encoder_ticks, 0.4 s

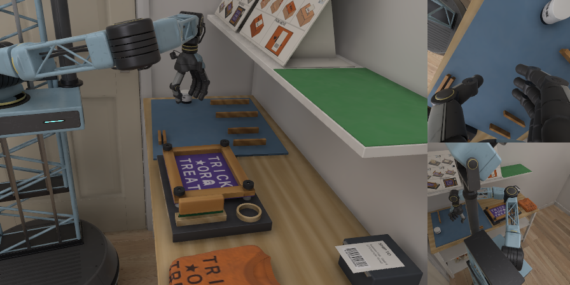R joints -45 76 90 106 -74 83 35, -26 633 118, -7 -1 -100, -42 91 2, 65, tips 0 -45 176, 30 43 178, 0 43 178, -30 43 178. Torso joints 469. Base. Camera 1329 225 621, -83 32 -45, 34 94 4
1540,2910,3077,3256,1208,2994,2451,65,0,-45,176,30,43,178,0,43,178,-30,43,178,469,0,0,2048

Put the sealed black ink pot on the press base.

1390,2906,3045,3164,1210,2973,2621,66,0,-46,176,30,43,178,0,44,178,-30,43,178,467,0,0,2048
